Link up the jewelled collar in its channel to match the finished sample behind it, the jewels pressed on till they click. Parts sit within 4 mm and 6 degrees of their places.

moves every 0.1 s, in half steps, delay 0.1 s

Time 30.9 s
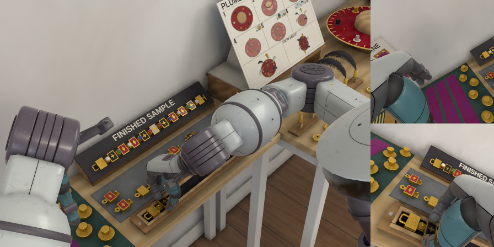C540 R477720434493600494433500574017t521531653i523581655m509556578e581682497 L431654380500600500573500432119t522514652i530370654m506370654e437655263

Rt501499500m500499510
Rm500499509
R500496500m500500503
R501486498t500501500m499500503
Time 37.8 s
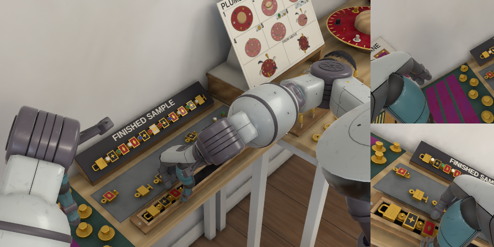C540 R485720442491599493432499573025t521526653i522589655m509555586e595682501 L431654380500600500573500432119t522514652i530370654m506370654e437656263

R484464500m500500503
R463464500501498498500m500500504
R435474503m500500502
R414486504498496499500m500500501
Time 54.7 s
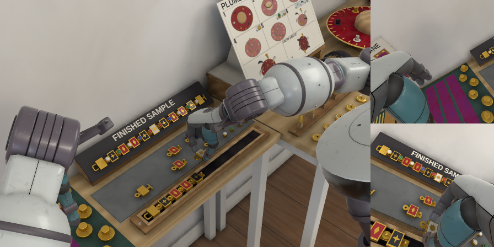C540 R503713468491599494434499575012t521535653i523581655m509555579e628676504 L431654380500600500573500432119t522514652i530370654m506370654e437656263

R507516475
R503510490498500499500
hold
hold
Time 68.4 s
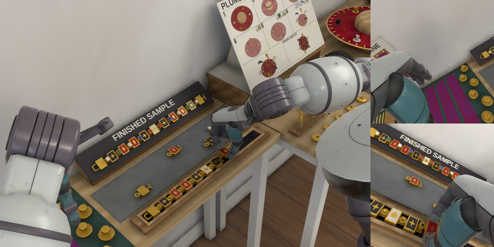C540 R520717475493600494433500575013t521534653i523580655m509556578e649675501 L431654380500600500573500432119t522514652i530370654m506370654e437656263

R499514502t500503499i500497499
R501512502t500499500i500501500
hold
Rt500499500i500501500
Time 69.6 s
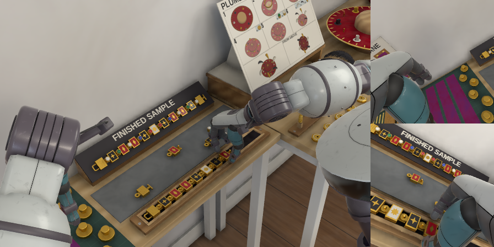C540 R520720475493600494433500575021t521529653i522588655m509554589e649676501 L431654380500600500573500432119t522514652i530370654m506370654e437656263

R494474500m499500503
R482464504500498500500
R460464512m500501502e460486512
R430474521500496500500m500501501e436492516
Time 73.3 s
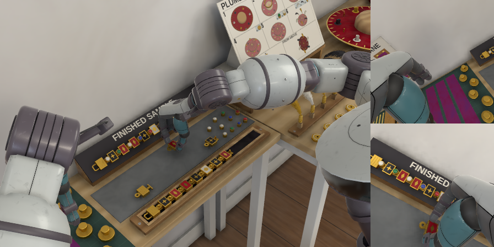C540 R483715485492599493428499570012t521534653i523580655m509554581e616678504 L431654380500600500573500432119t522514652i530370654m506370654e436656263

R582480495500506500500
R612494492500508500500e605482493
R629500491501508498500
R631504491499506498500
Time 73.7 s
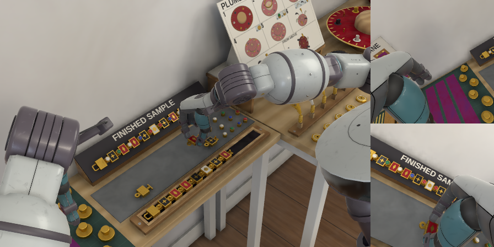C540 R497712484491599493431499572013t521534653i523580655m509555579e630675504 L431654380500600500573500432119t522514652i530370654m506370654e437656263

R624512492499506498500
R601518494499506498500
R569522496
R536518497
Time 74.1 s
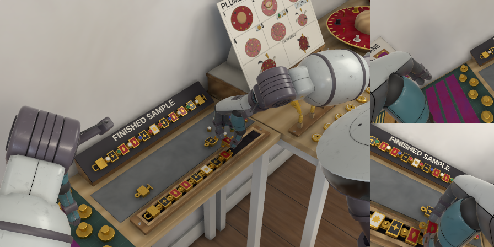C540 R524714483491599494434499575013t521534653i523580655m509555579e655672500 L431654380500600500573500432119t522514652i530370654m506370654e437656263

R515510500
hold
hold
hold
R498506499501498498500
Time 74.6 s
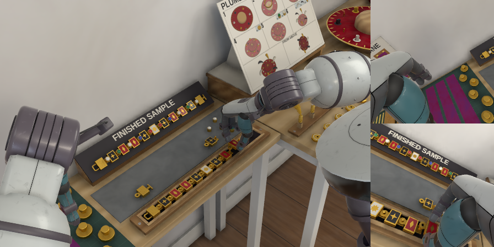C540 R527716482492599493434500575013t521534653i523580655m509555579e661672498 L431654380500600500573500432119t522514652i530370654m506370654e437656263

R498510499501496498500
R498514499
R500516500t501507498i501493498m500501499
R500516500502500501500t500502500i500498500m500501500
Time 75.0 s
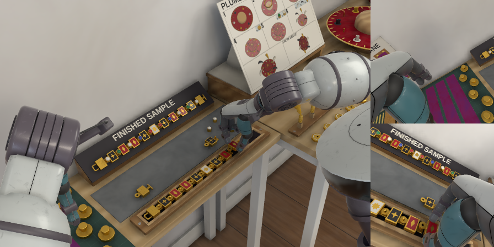C540 R527717482493600493433500574013t521534653i523580655m509555579e660673498 L431654380500600500573500432119t522514652i530370654m506370654e437655263

R500512500t500499500i500501500m500499500
R500506500m500499501
Rt500499500i500501500
Ri500501500
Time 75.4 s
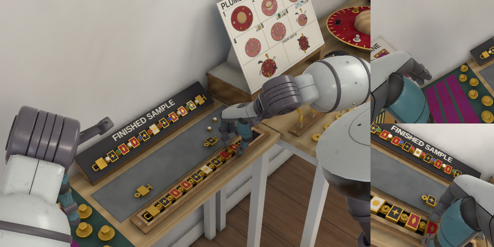C540 R527720482493600494433499574015t521533653i523581655m509555579e660674498 L431654380500600500573500432119t522514652i530370654m506370654e437655263

Rt500497500i499503500
Rt500495500i499507500m500500502
Ri499506500m500500507
Rt501499500i500503500m500500507
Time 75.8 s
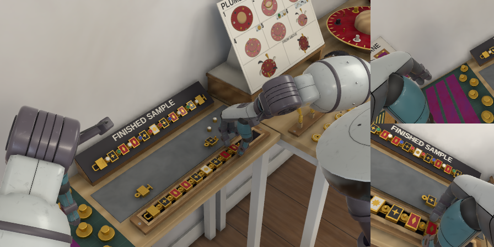C540 R527720482493600494433499574019t521530653i523584655m509555580e660674498 L431654380500600500573500432119t522514652i530370654m506370654e437655263

Rm500500508
R500496500m500500503
R500486500m500500503
R497474503m500500503
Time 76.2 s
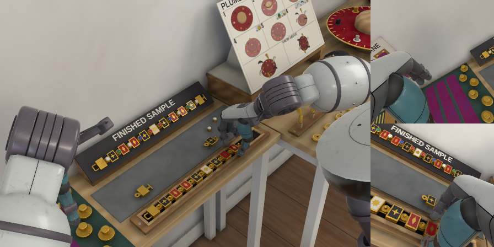C540 R527720482493600494433499574022t521529653i522588655m509554589e660674498 L431654380500600500573500432119t522514652i530370654m506370654e437656263

R490462508
R474466518m500500503e472486511
R456480532498498499500
R446496541498498501500
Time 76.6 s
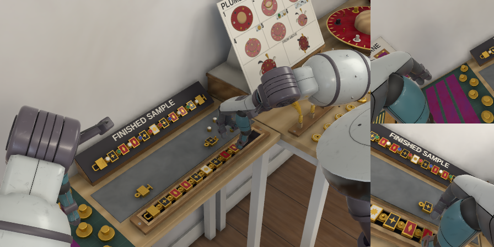C540 R525713484492600494433499574021t522529653i523588655m509554592e658672499 L431654380500600500573500432119t522514652i530370654m506370654e437656263

R441504544
R451512537
R464516526
R482516514
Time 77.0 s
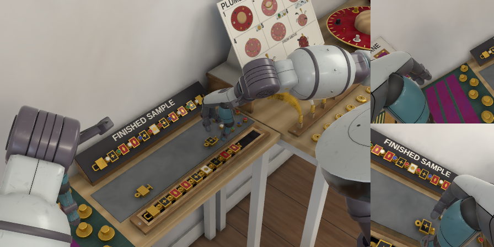C540 R513714492492599493432500574021t522529653i523588655m509554593e648673501 L431654380500600500573500432119t522514652i530370654m506370654e436656263

R492510506
R499504502499500502500
R500500500
hold
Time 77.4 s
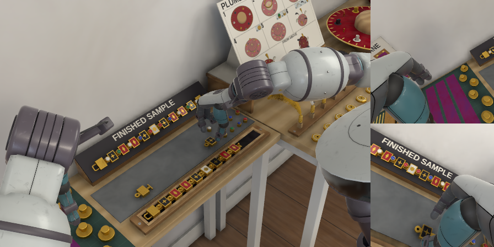C540 R511716494492599493432500574021t522529653i523588655m509554593e647675502 L431654380500600500573500432119t522514652i530370654m506370654e436656263

R499502498
R498514499
R498526499
R498532501
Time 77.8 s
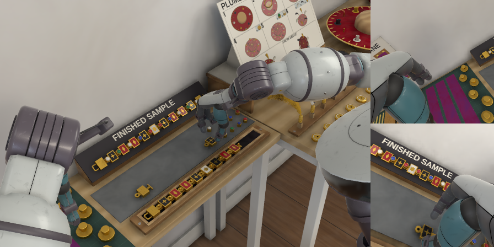C540 R511717494492599493432500574021t522529653i523588655m509554593e647675502 L431654380500600500573500432119t522514652i530370654m506370654e436656263

R498526501t500502500i500496500
R500520500t500505500i501493500
R500514500i501493500
Rt500505500i501493500
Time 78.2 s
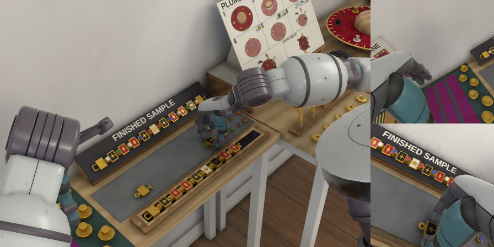C540 R510722494492599493432500574018t522531653i523584655m509554593e647677501 L431654380500600500573500432119t522514652i530370654m506370654e436656263

Rt500504500i501493500
Rt499500500i500496499
R501506498t500504499i501494498m500500499
Rt500507498i501491497m500500496
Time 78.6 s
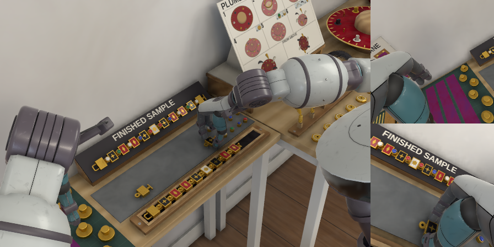C540 R510722494491599493432499574013t522534654i523581656m509554593e647677501 L431654380500600500573500432119t522514652i530370654m506370654e436656263

Rt501510498i501489497
R500504500t501509498m500500496
Rm500500496
Rm500500496
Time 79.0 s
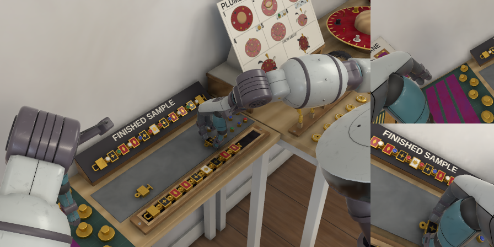C540 R510723494491599493432499574012t521534653i523580655m509554589e647678501 L431654380500600500573500432119t522514652i530370654m506370654e436656263

R500498500
R500490500m500500496
R500476500e499484502
R500462500t501510498m500500496
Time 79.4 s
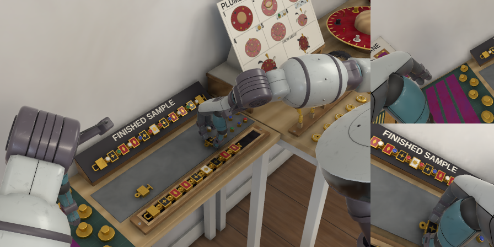C540 R510722494492599493432500574012t521534653i523579655m509555584e647677501 L431654380500600500573500432119t522514652i530370654m506370654e436656263

R509458498
R518460496m500501497
R539470494
R563484488500502500500
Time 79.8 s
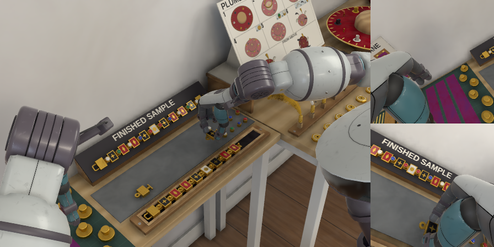C540 R512714493491599493432499574012t521534653i523579655m509555580e648674501 L431654380500600500573500432119t522514652i530370654m506370654e437656263

R583498485501504498500
R588506482501504498500
R574512485
R553518489498502499500
